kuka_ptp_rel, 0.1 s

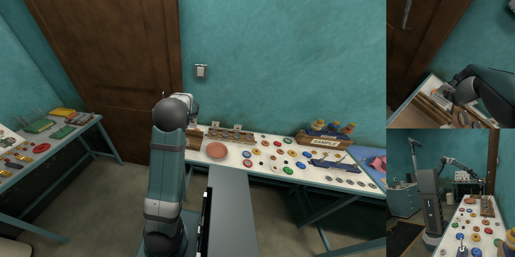R joints 88 26 95 16 5, 99 -641 957, 6 -10 -99, -4 -99 10, 0, tips 16 42 122, 21 54 124, 4 56 124. Torso joints 534. Base. Head -79 39. Camera -41 89 1497, 14 -76 -63, -98 -19 0

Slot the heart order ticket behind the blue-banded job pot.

SET_base({forward -23.8, left 0.0, turn_left -0.04})
